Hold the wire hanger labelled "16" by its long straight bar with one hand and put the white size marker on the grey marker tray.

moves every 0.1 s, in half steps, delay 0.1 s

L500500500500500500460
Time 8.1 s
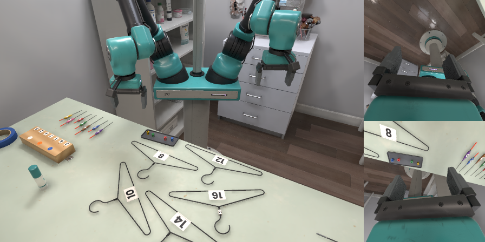C535 R454609428500600500400500508094 L581595437500600501400500508094

L492506487500494500460
L479516464500484500460
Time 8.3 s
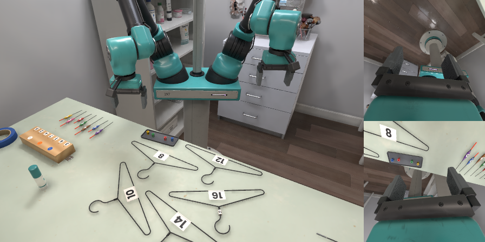C535 R454609428500600500400500508094 L580596435500600501400500504074

L464526438500472500460
L455534420500458500460
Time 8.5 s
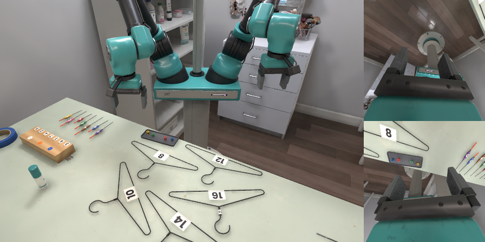C535 R454609428500600500400500508094 L577598429500600501400500496061

L450538414500450500460
L450538414499446502466
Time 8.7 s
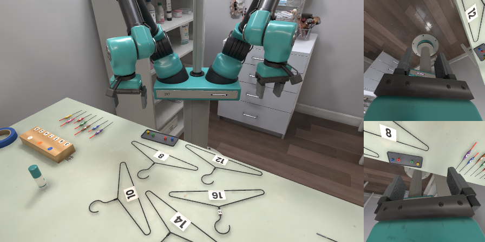C535 R454609428500600500400500508094 L570603418500600501404500472038

L451538415499442502500
L455540418500440500500
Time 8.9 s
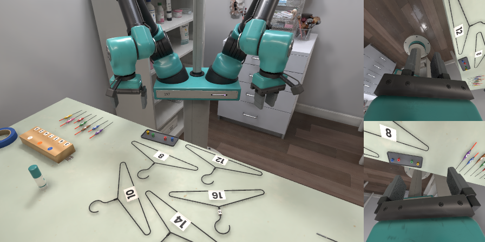C535 R454609428500600500400500508094 L566606411500600501410500457025

L453542419498440499500
L455542420498440499500
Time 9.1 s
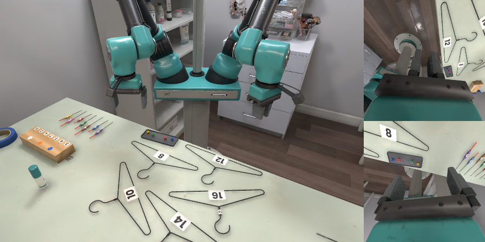C535 R454609428500600500400500508094 L561611402500600501422501438018

L455542423499440502500
L457546424499440502500
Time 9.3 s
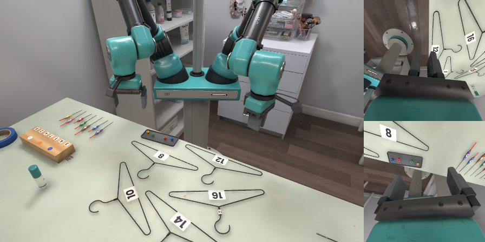C535 R454609428500600500400500508094 L555617392500600501442501418018

L457550422498440499500
L457554422498442499500
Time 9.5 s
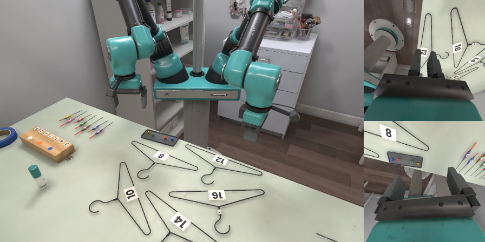C535 R454609428500600500400500508094 L550622383500600501462501407018

L457560424497446500500
L459568426499448502500
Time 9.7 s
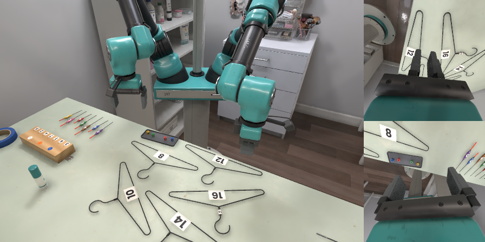C535 R454609428500600500400500508094 L547627377500600501477501403018

L463572437499458502500
L470574450498472499500
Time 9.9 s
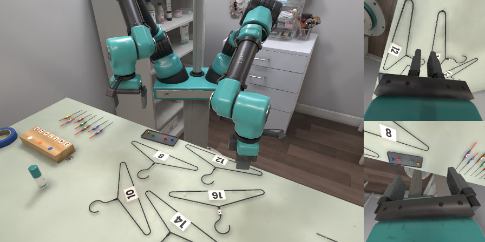C535 R454609428500600500400500508094 L542635370500600501493501400018

L483564467498486499500
L492550481
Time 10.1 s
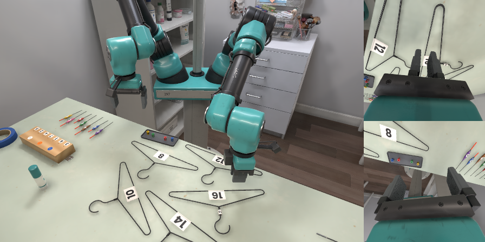C535 R454609428500600500400500508094 L540643366500600501500501400018

L498528493
L498514499
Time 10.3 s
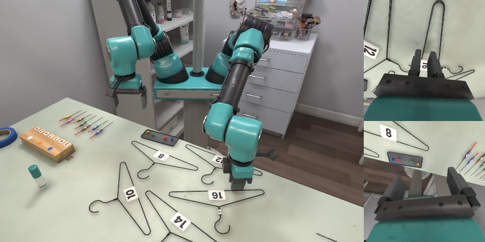C535 R454609428500600500400500508094 L540646365500600500500500400018

hold
hold
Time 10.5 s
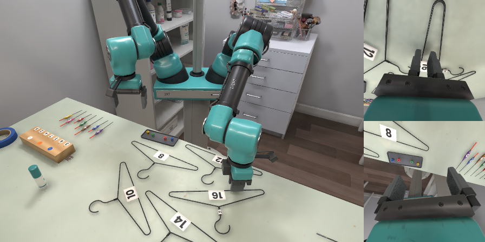C535 R454609428500600500400500508094 L540647365500600500500500400018

hold
L493514502
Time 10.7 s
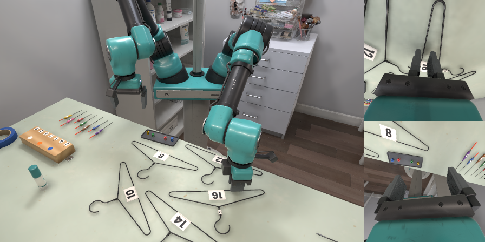C535 R454609428500600500400500508094 L540647365500600500500500400018

L489526504
L492528504
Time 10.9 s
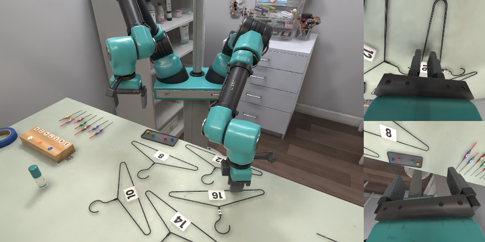C535 R454609428500600500400500508094 L538649366500600500499500400018

L497520500
L500516500
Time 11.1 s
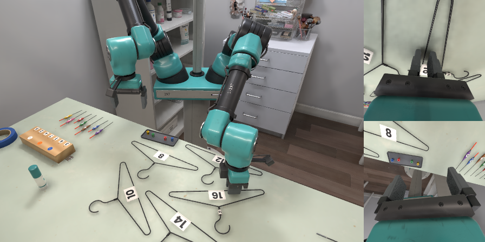C535 R454609428500600500400500508094 L538652366500600500500500400018

L500512500
hold
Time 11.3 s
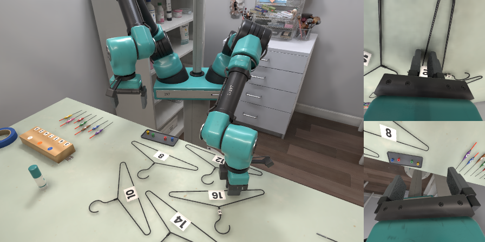C535 R454609428500600500400500508094 L538652366500600500500500400018

hold
L500506500500498500495
L500504500500498500482
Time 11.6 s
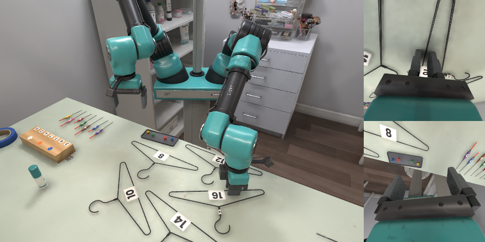C535 R454609428500600500400500508094 L538652366500600501500501400010

hold
hold
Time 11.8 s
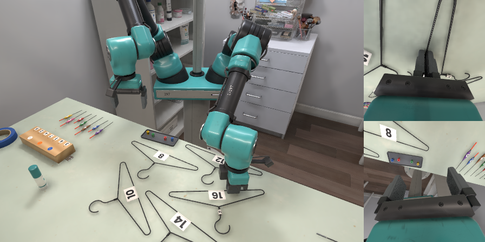C535 R454609428500600500400500508094 L538652366500600501501501400002

hold
L501500498
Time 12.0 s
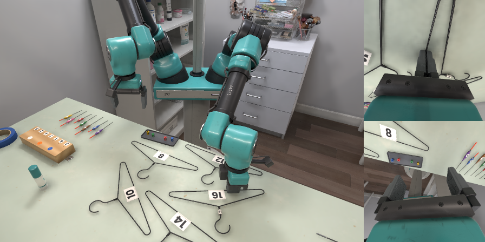C535 R454609428500600500400500508094 L538652366500600501501501400002

L501486498
L500464500
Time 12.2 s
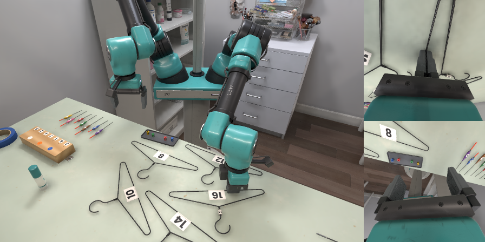C535 R454609428500600500400500508094 L538651366500600500501500400002

L499432502
L500412500
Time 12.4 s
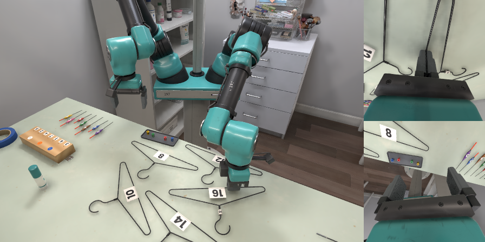C535 R454609428500600500400500508094 L538645366500600500500500400002

L500406500
R501500496498500499460 L500412500500502500500
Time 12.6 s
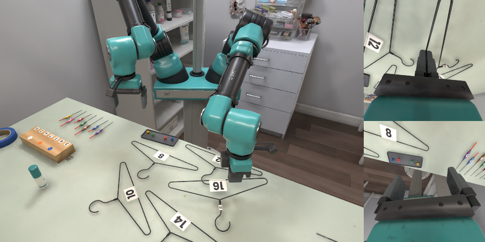C535 R454609427500600500400500508094 L538632366500600500500500400002

R507496475496500492460 L496412502500506500500
R513494450495502484460 L494416505500514500500
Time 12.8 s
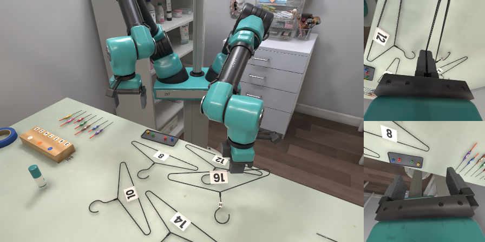C535 R455608425503600498400503508081 L538625366500600500498500400002

R523492424492504471464 L488422509500534500500
R530488407489504459500 L483430512500554500500
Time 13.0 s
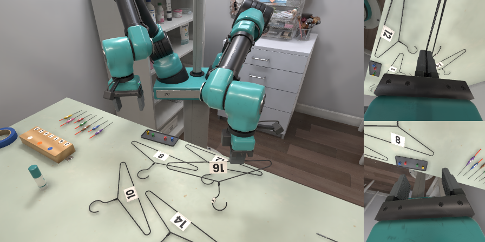C535 R457608417513599496401513509063 L537616367500600500487500401002

R534488403486506452500 L481440515501564498500
R537490405485506451500 L478446519501566498500
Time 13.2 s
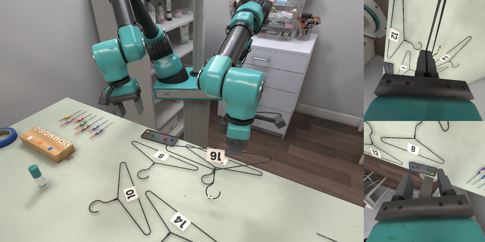C535 R461606407530595490405531510046 L535609369500600500463500407002

R543494410483506449500 L474450521500566500500
R549498412482506448500 L473454522500566500500
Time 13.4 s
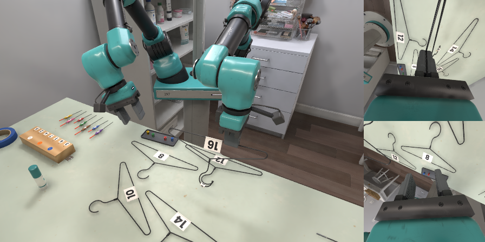C535 R465605397546587484413548509045 L532604371500600500441500419002

R559508419483506449500 L469456524500566500500
R568516431486506452500 L467458527500564500500
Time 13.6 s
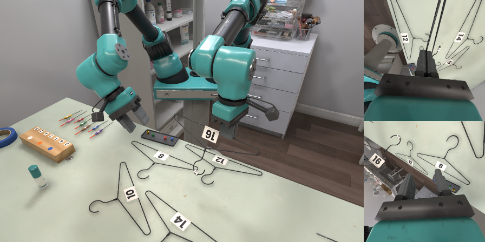C535 R473606386564573477426567507045 L528598375500600500419500441002

R568522454487504460500 L465464529500558500500
R557524478490504470500 L469468527501546498500
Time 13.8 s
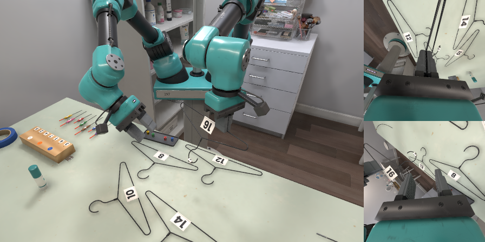C535 R479608382571565474434575505045 L525595377500600499411500455002

R541520496495502481500 L474476521501534498500
R525514504496500489500 L479484517502522501500
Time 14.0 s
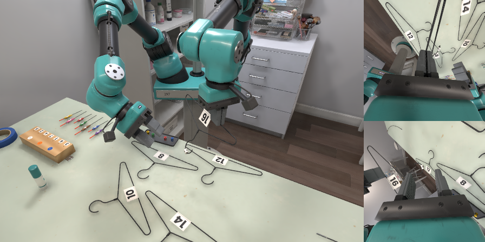C535 R484610381576558471440580504045 L522592380501600500405500469002

R515508504 L489492512502512501500
R506506502 L495496504
